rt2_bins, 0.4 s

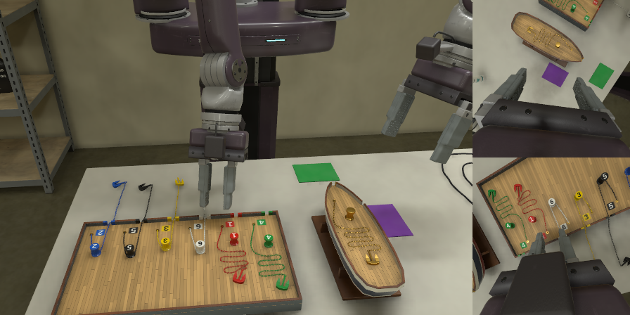R 494 -64 65, 42 -8 -91, -20 -98 0, 31. L 501 257 181, 19 -33 -93, -92 -38 -5, 94. Camera 1048 -43 493, -85 2 -52, 3 100 0

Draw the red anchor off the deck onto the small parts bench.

0 200 147 127 128 123 109 166 128 128 128 128 128 128 0
